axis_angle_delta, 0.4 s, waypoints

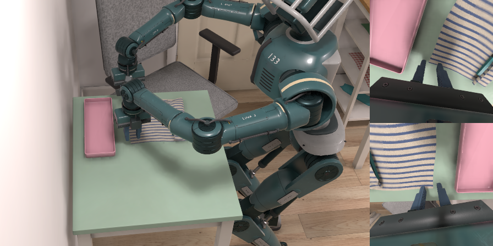R 573 -112 36, -2 6 -100, 96 27 0, 28. L 559 90 36, 2 -5 -100, -96 -27 0, 28. Base. Camera 533 1356 1290, -8 -72 -68, -100 6 6

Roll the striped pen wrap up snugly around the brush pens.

right position: -0.3 -0.4 -2.3
left position: 0.0 -0.4 -2.3
base: 0.0 0.0 0.0
